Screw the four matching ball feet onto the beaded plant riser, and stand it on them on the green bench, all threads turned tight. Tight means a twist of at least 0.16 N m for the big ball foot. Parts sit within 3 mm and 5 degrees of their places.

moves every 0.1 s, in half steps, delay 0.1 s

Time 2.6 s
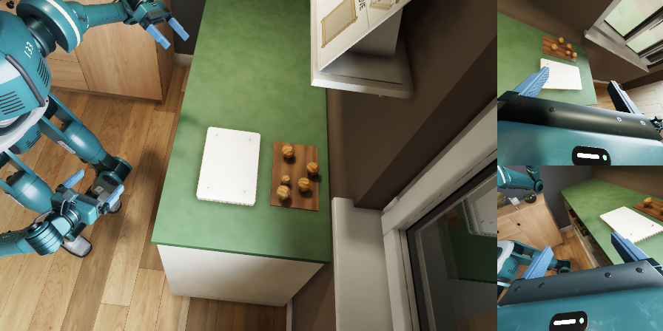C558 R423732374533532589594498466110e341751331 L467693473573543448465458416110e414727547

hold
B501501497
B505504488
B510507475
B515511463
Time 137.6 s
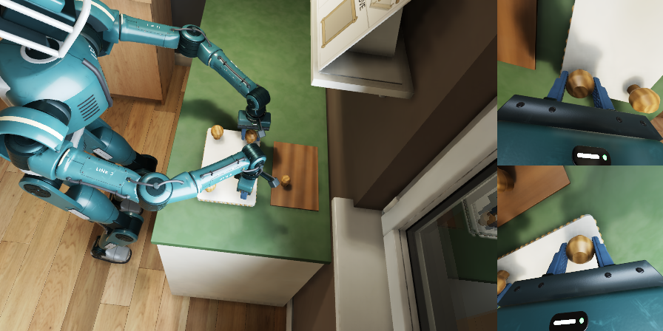C558 R525782396499600499454499411044e461717359 L531780452500600500402500520044e473715500

R501500502502608499490 L500500500499608498490
R501500502502604499500 L502500499499606498500
R501500502502604499500 L502500499499606498500
R501500502502606499500 L502500499499606498500e502494499
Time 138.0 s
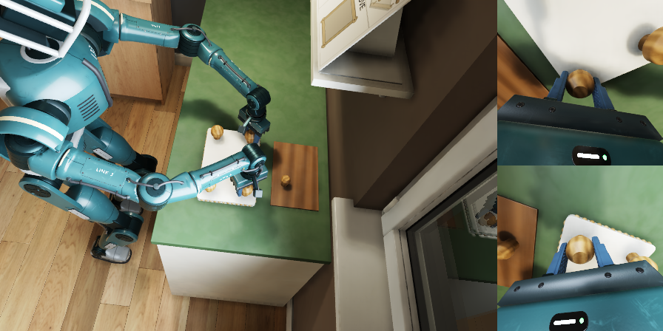C558 R525782396499600499405499469044e461718360 L531780452499600500444499583044e473714499

R501500502501606497500 L502500499499606498500
R501500502501606497500e499502496 L502500499497606499500
R501500502501606497500 L502500499497606499500
R501500502501606497500 L502500499497606499500
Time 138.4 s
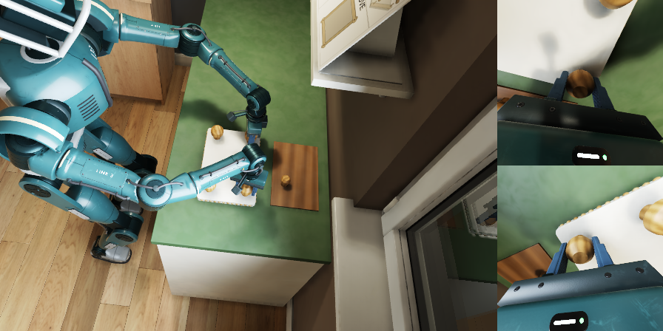C558 R525782396499600499410499544044e461718360 L531780453499600501518499598044e473713499

R503500501501608497500 L499500498497608499500e501494504
R503500501501606497500 L499500498497608499500
R503500501502606499500 L499500498497608499500
R500500500500606500500e501502502 L499500498498606501500
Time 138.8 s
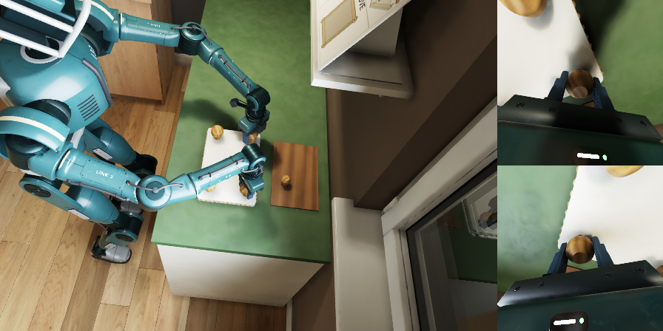C558 R525782396499600500467500595044e460721360 L531780453500600501582499557044e474712500

R500502500500606500500 L499502498498604501500
R500502500502606499500 L499502498498606501500
R500502500502606499500 L499502498500606500500e501496497
R500502500502606499500 L499502498500608500500
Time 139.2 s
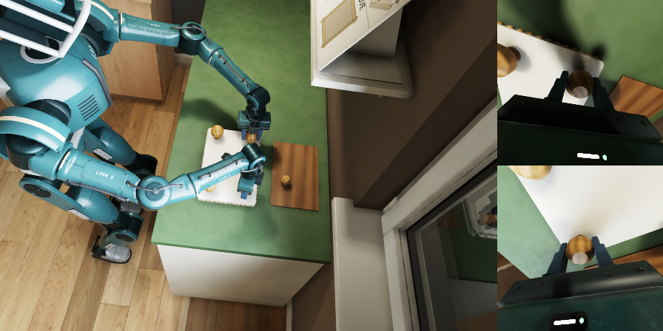C558 R525782396500600499542501591044e460722361 L531780453500600500599500484044e474712500

R500502500502608499500 L499502498500608500500
R500502500502608499500e497506499 L499502498499606498500e500496500
R500502500502606499500 L499502498499606498500
R500502500502606499500 L499502498499606498500
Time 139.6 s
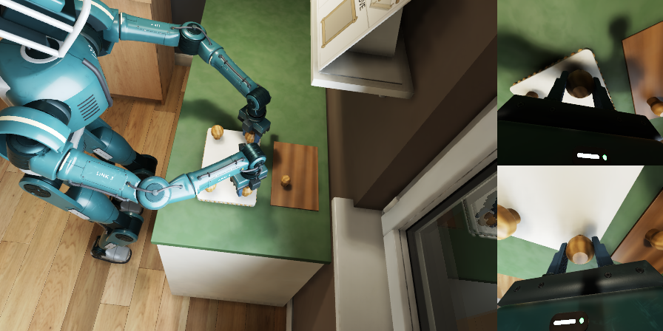C558 R525782396499600499594501534044e460723362 L531780452500600500559500419044e474711499

R500502500501606497500 L499502498499606498500
R500502500501600497500 L500502500497600499500
R502502499501564497500 L500502500498566501500e499498503
hold
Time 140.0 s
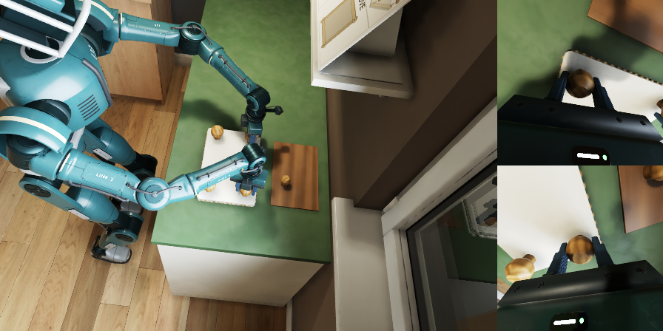C558 R525782396499600500594501465044e459725362 L531780452500600500492500400044e474711499

L498502501500508500500
hold
hold
R504500499500506500516 L498502501500504500516
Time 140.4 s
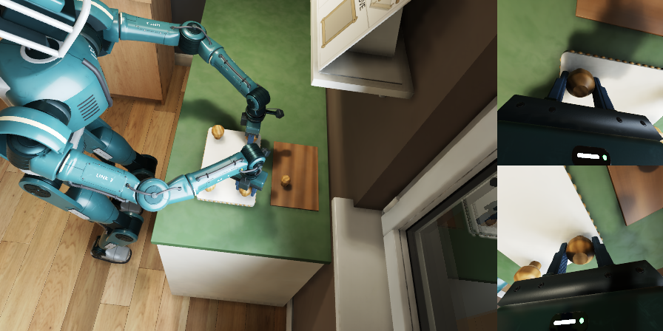C558 R525782397499600500592500462044e459725362 L531780452500600500488500401044e474711499

hold
hold
R500500500
R500500500499492498500
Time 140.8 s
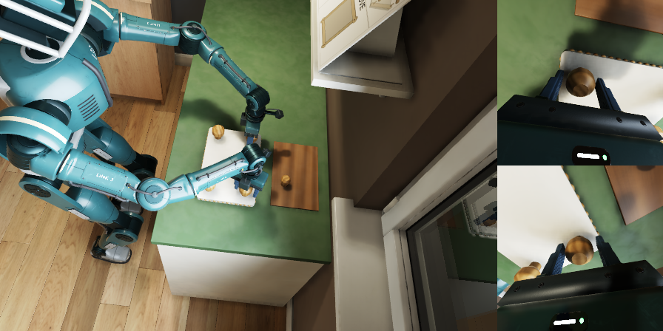C558 R526782396499600500591500460060e459725363 L531780452500600500486500401060e474711500

R499500498500456500500 L500498500500492500500
R499500498500418500500e504488492 L500500500501484502500
R500500500500398500500
R500500500497392499500 L500500500500496500500
